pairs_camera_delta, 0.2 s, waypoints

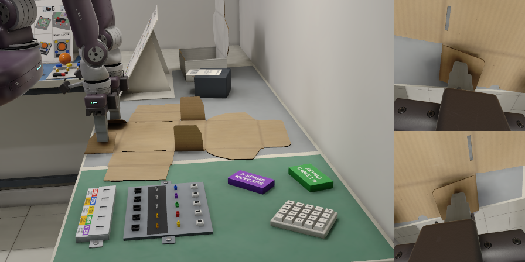R -244 15 1350, 4 94 35, -3 35 -94, 0. L -236 -45 1506, 4 94 35, -4 35 -93, 0. Base. Camera 513, -4 -94 -35

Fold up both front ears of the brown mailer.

R: position x=+1 y=+14 z=+7 rotation rx=+0.2 ry=+0.0 rz=+0.0 | L: position x=+0 y=+16 z=+3 rotation rx=-0.1 ry=+0.0 rz=+0.0 grip=+1
